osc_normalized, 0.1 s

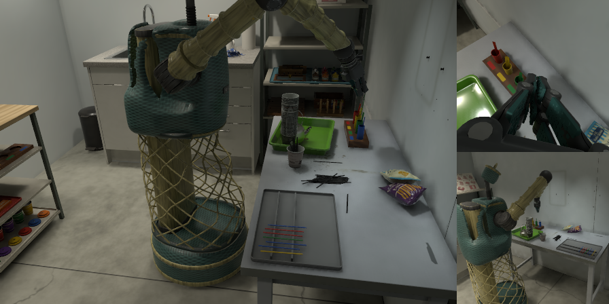R 769 191 262, 37 37 -85, 71 -70 0, 3. Base. Camera 874 -1502 778, -37 82 -45, 92 39 -4

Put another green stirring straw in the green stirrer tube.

[-0.011, 0.038, -0.027, 0.000, 0.000, 0.000, 0.92, 0.000, 0.000, 0.000]
